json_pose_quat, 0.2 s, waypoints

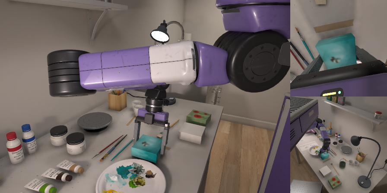R 427 -268 40, 17 18 -97, -73 68 0, 102. Camera 641 320 481, -30 -89 -35, -95 31 1
{"arm": {"position": [0.427, -0.268, 0.040], "rotation": [0.113, -0.397, 0.910, 0.050], "gripper": 0.102}}

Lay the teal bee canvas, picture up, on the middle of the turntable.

{"arm": {"position": [0.434, -0.280, 0.073], "rotation": [0.114, -0.397, 0.910, 0.049], "gripper": 0.092}}
